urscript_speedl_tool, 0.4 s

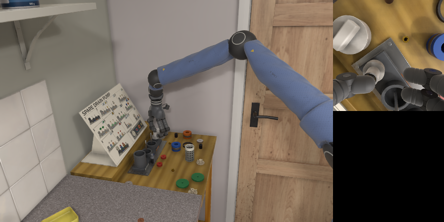R -80 721 1329, -2 100 1, 58 2 -81, 37, tips 0 -30 156, 15 29 160, -15 30 160. Base. Camera 795, -2 40 92, 100 4 0

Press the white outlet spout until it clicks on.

speedl(in_tool([-0.001, 0.005, -0.037, 0.00, 0.01, -0.01]), a=5)
rq_move(188)
set_thumb([0.000, -0.004, 0.006])
set_index([0.000, 0.000, 0.000])
set_middle([0.000, 0.000, 0.000])
set_base([0.000, 0.000, 0.000])
